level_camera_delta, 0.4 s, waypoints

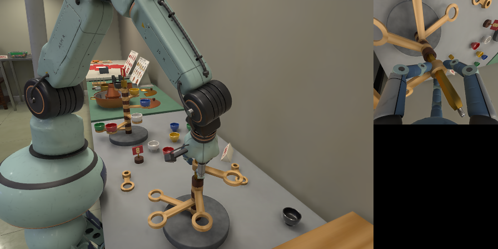R 42 361 533, -1 89 45, -3 -45 89, 28, tips 0 -17 143, 20 14 147, -19 15 147. Base. Camera 595, 1 40 92, 100 -2 0

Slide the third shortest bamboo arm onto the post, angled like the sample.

R500534498509500500485t500505500i485488492m514487491 B499500500
